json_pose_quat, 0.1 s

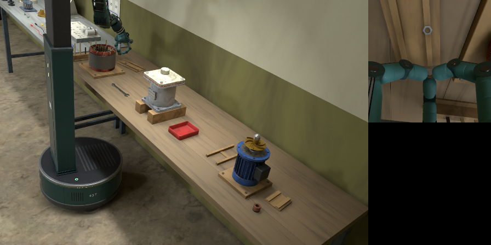R 356 323 68, 0 0 -100, -99 16 0, 8, tips 0 -12 136, 11 7 136, -10 6 136. Base. Camera -478 -1921 986, 46 73 -51, 88 -46 13
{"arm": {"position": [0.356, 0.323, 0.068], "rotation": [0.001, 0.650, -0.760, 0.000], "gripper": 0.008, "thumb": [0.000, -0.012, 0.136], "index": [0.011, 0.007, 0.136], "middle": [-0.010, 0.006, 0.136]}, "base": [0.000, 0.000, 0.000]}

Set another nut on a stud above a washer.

{"arm": {"position": [0.356, 0.323, 0.081], "rotation": [0.000, 0.651, -0.759, -0.001], "gripper": 0.000, "thumb": [0.000, -0.004, 0.131], "index": [0.000, 0.000, 0.127], "middle": [0.002, -0.001, 0.127]}}
